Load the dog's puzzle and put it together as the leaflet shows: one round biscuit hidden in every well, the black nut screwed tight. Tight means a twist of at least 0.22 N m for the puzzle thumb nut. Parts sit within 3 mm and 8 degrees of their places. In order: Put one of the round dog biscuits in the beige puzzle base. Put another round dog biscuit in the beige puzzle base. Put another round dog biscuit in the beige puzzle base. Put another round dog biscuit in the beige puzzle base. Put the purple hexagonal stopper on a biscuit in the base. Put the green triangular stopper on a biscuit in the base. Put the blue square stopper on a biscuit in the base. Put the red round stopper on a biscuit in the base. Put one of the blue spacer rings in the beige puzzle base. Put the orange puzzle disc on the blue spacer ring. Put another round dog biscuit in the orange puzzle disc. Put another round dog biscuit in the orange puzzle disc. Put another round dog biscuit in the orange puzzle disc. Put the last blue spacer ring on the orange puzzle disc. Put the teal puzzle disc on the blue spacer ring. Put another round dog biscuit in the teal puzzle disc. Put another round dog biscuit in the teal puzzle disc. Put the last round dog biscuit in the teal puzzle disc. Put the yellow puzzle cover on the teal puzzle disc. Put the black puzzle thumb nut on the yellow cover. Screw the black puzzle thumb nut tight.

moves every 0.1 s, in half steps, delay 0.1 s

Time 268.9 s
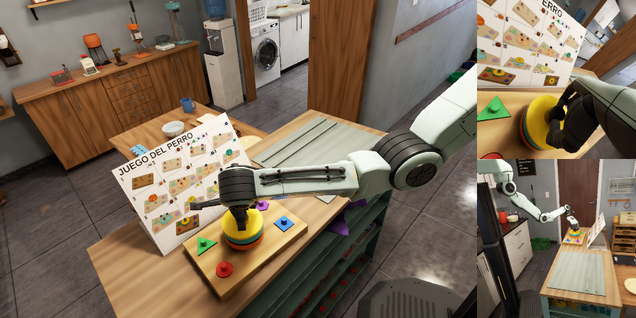C537 R484649373499600500503500600017t521532629i523580631m508554575r486552567e573595354

R501500504500428498500t500497500i499502500
R501502504500422500500t500495501i500504500
R501502504500422500500t500496500
R500502502500424500500t500498499m500500501r500499501
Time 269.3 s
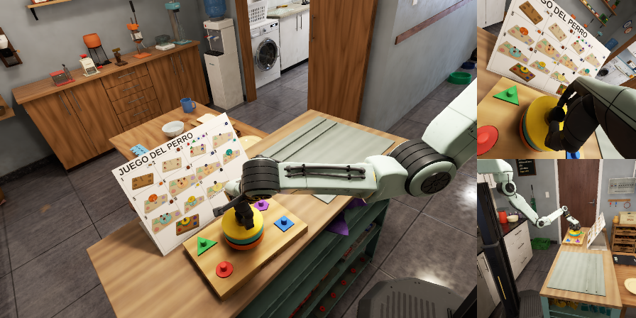C537 R484648374500600500463500593020t522529629i523582631m508554575r486552567e585605358

R498500500500426500500t500501499m500499506r500498505
R498502500500428500500m500498509r501497508
R500502500500432500500m500498509r501497508
R500500500498434500500t501501500m500500507r500499506
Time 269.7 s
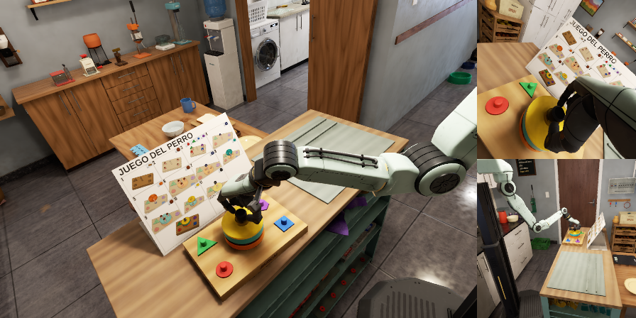C537 R483648374500600500419500559023t522527629i523584631m508553579r486550571e595611363

R498500502498434500500m500500505r500500504
R498500502500434500500
R498500500500434500500
R498500500498434500500
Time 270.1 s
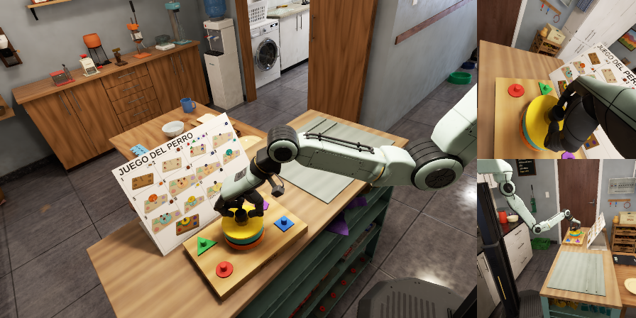C537 R483649374500600500401500513022t522528629i523584631m508552589r486549579e597612368

R498502500498432500500
R498502500498432500500
R498500498498432500500
R498498498498428500500
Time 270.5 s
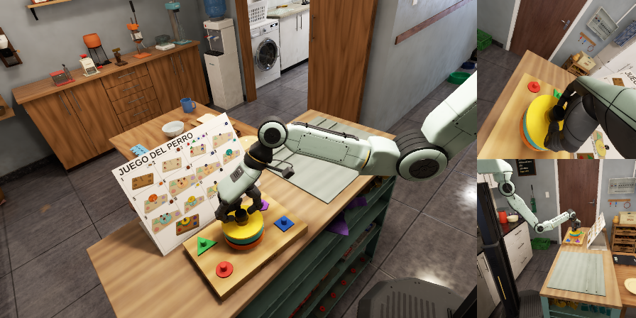C537 R483649374500600501409500459022t522528629i523584631m508552589r487549579e591608374

R498500498500424500500
R498500498500424500500t500502500i500498500
R498498500498428498500t500505500i500495500
R498496500498438498500i500495500
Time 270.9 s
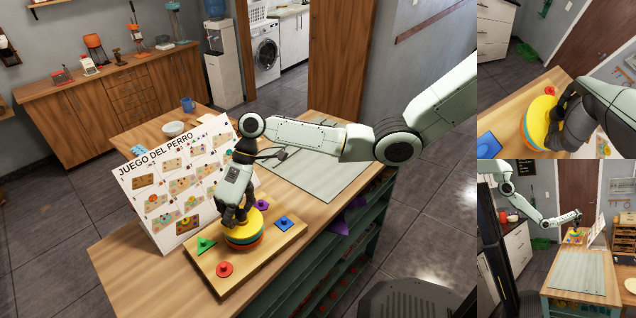C537 R483649374499600501439500421022t522528629i523584631m508552589r487549579e579599380

R500498500500464498500i500498500
R502498500t500498499
R504498499t500500499i501496498m500500499r500500499
Rt500503498i501493497m500500496r500500496
